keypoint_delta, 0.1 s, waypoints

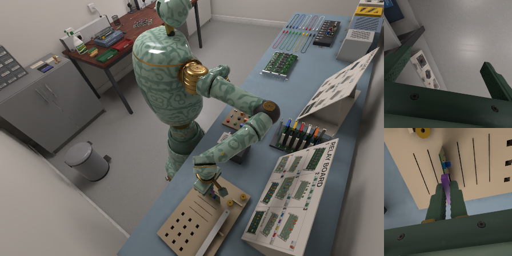R -44 765 301, -1 100 -1, -64 -1 -77, 9. L 96 991 1121, 0 100 0, -43 0 90, 110. Base. Camera 1697, -12 77 63, 99 15 0

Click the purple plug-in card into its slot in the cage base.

R523450510494501492505501506 L500500500 B500500499
